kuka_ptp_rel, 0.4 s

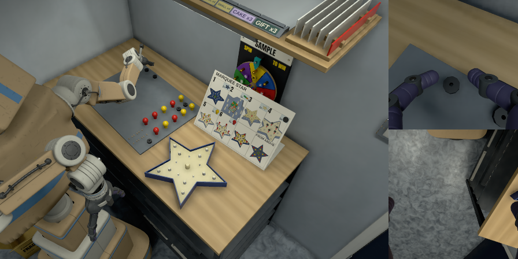R joints 129 -7 -99 79 -84 40 86, 346 -21 319, 0 0 -100, 0 100 0, 126, tips 0 -74 146, 0 74 147. L joints 10 44 114 59 20 -51 50, -93 908 66, -12 68 -72, 98 18 0, 31, tips 0 24 146, 0 -24 146. Torso joints 581. Base. Camera 718 -253 1158, -25 58 -77, 91 41 1

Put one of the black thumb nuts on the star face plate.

R: PTP_REL {A1 0.00, A2 -0.06, A3 -0.05, A4 -0.10, A5 0.00, A6 0.03, A7 -0.06}
L: PTP_REL {A1 0.72, A2 0.12, A3 -2.14, A4 -2.50, A5 3.87, A6 4.17, A7 2.43}
L: GRIP(31.5)
